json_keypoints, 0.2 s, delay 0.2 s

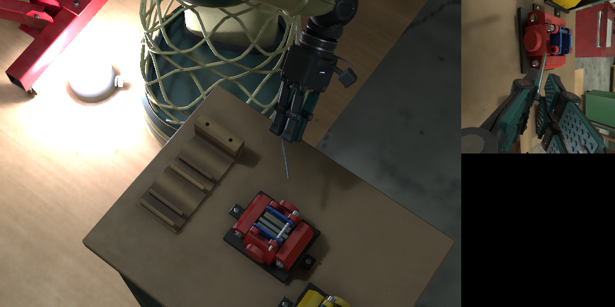R 546 262 132, 74 -14 -66, 49 -56 67, 10. Camera 1081 286 1226, -39 -9 -92, -22 97 -1
{"arm": {"points": [456.8, 278.1, 210.7, 538.3, 270.1, 121.7, 553.1, 253.0, 141.9]}}

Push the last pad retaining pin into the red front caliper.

{"arm": {"points": [465.4, 313.8, 184.2, 558.2, 296.3, 109.5, 559.1, 278.0, 117.5]}}
